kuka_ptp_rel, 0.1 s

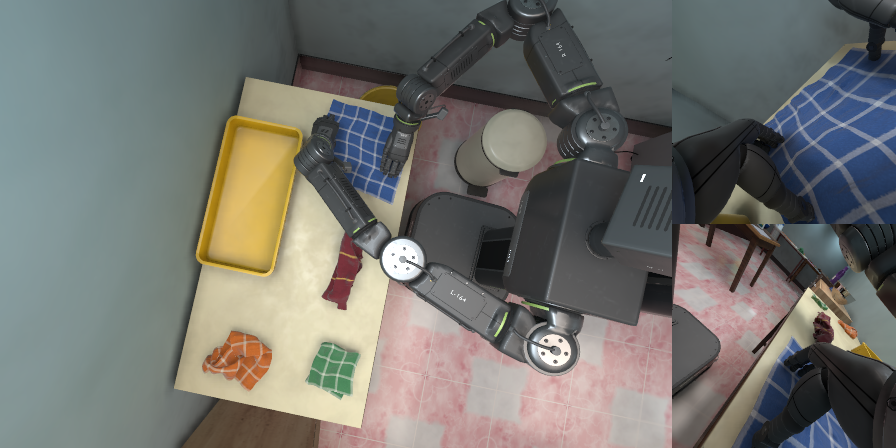R joints 78 62 -91 117 105 -53 -45, 408 -145 11, 1 1 -100, -2 100 1, 81, tips 13 -10 103, 18 88 104, 4 89 105, -11 89 103, -23 86 87. L joints 81 -11 -87 29 114 -61 -58, 594 -142 11, 0 -2 -100, -3 100 -2, 81, tips 13 6 104, 18 -87 105, 3 -89 105, -11 -89 102, -23 -87 86. Torso joints 588. Base. Camera 499 146 995, 2 -7 -100, -96 -27 0

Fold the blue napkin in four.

R: SET_thumb({thumb_x 0.5, thumb_y 2.1, thumb_z 0.0})
R: SET_middle({middle_x 0.2, middle_y -1.3, middle_z -0.2})
L: GRIP(78.2)
L: SET_middle({middle_x 1.0, middle_y -0.3, middle_z -0.2})
